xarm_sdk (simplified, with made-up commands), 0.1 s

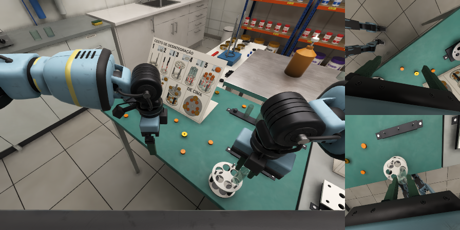R 290 -198 162, 0 0 -100, -65 -76 0, 23. L 411 59 149, 0 -1 -100, 100 -1 0, 110. Base. Head 0 47. Camera 122 0 560, 68 0 -73, 0 -100 0
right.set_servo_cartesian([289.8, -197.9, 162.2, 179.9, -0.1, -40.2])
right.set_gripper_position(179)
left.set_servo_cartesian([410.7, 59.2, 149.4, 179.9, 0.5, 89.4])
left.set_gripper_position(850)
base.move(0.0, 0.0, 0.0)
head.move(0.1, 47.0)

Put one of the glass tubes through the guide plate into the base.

right.set_servo_cartesian([288.8, -197.9, 155.2, 180.0, -0.1, -40.2])
right.set_gripper_position(0)
left.set_servo_cartesian([410.8, 59.3, 149.9, 179.8, 0.5, 89.4])
base.move(0.0, 0.1, 0.0)
